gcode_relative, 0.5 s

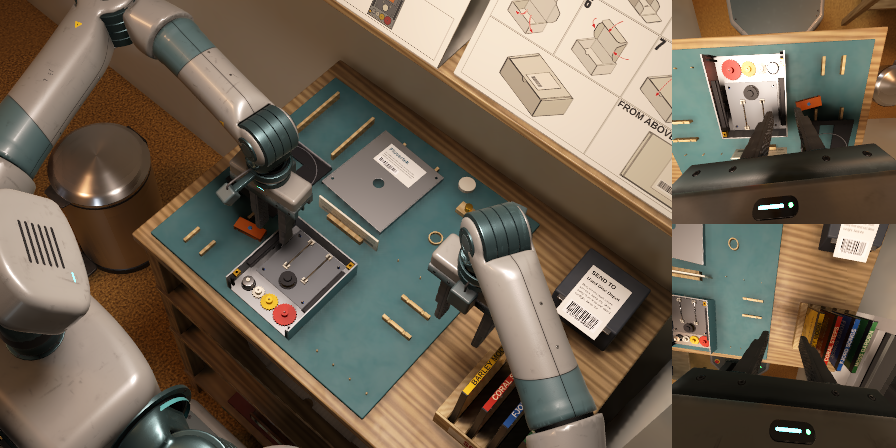R 499 -331 186, 0 0 -100, 1 -100 0, 56. L 472 27 79, 0 0 -100, -10 100 0, 40. Base. Camera -27 -510 1331, 40 32 -86, 67 -74 3

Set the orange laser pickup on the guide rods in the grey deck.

T1 G91 G1 X-0.1 Y0.6 Z0.2
T2 G91 G1 X-4.3 Y38.7 Z-10.7 A-0.1 B-0.2 C3.6 S39.7
